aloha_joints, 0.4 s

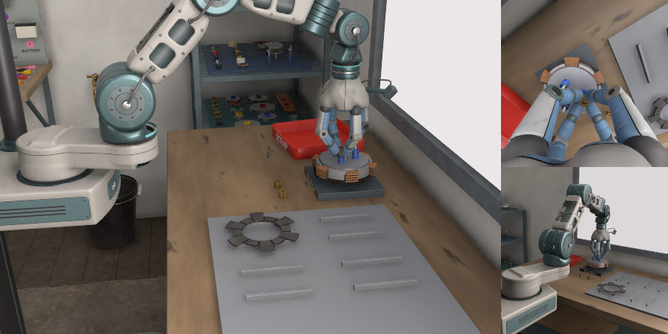R joints 12 -20 35 80 0 65 171, 675 22 107, 0 0 -100, -96 -29 0, 15, tips 0 -17 157, 17 0 158, 0 17 157, -17 0 158. Torso joints 533. Base. Camera 355 -1121 582, 9 91 -41, 99 -11 -2
[0.217, -0.343, 0.616, 1.394, 0.000, 1.129, 2.978, 0.09, 0.000, -0.017, 0.157, 0.017, 0.000, 0.158, 0.000, 0.017, 0.157, -0.017, 0.000, 0.158, 0.533, 0.000, 0.000, 0.000]

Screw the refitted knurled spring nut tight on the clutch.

[0.315, -0.474, 0.641, 1.344, -0.003, 1.154, 2.254, 0.16, 0.000, -0.022, 0.157, 0.022, 0.000, 0.158, 0.000, 0.022, 0.157, -0.022, 0.000, 0.158, 0.534, 0.000, 0.000, 0.000]
